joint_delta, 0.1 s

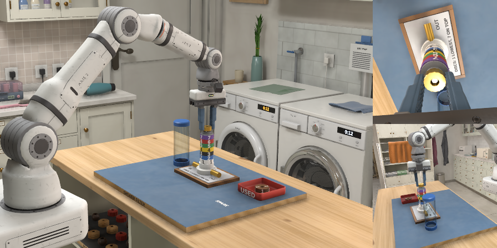R joints 0 41 74 0 65 -72, 701 1 196, 0 0 -100, -95 30 0, 28. Torso joints 575. Camera -637 -1317 683, 66 70 -25, 73 -69 1

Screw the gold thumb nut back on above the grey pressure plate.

R500502499498502798490
